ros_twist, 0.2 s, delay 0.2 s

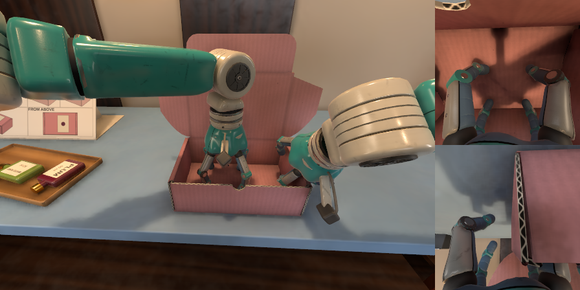R 477 -153 889, 67 -3 -74, 56 68 47, 61, tips 0 -36 123, 38 0 123, 0 39 124, -36 0 123. L 482 -5 855, 1 -1 -100, -67 74 -1, 80, tips 0 47 123, 47 0 123, 0 -47 123, -47 0 123. Base. Head 2 31. Camera 164 3 1127, 85 2 -52, 3 -100 0

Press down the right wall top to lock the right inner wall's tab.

right_twist: {linear: {x: 0.000, y: -0.013, z: -0.037}, angular: {x: -0.09, y: -0.02, z: 0.00}}
right_gripper: {position: 0.059}
right_thumb: {thumb_x: 0.000, thumb_y: 0.000, thumb_z: 0.000}
right_index: {index_x: 0.000, index_y: 0.000, index_z: 0.000}
right_middle: {middle_x: 0.000, middle_y: 0.000, middle_z: 0.000}
right_ring: {ring_x: 0.000, ring_y: 0.000, ring_z: 0.000}
left_twist: {linear: {x: 0.000, y: 0.000, z: 0.000}, angular: {x: 0.00, y: 0.00, z: 0.00}}
left_gripper: {position: 0.080}
left_thumb: {thumb_x: 0.000, thumb_y: 0.005, thumb_z: 0.000}
left_index: {index_x: 0.000, index_y: 0.000, index_z: 0.000}
left_middle: {middle_x: 0.000, middle_y: 0.000, middle_z: 0.000}
left_ring: {ring_x: 0.000, ring_y: 0.000, ring_z: 0.000}
cmd_vel: {linear: {x: 0.000, y: 0.000}, angular: {z: 0.00}}
head: {pan: 0.00, tilt: 0.00}
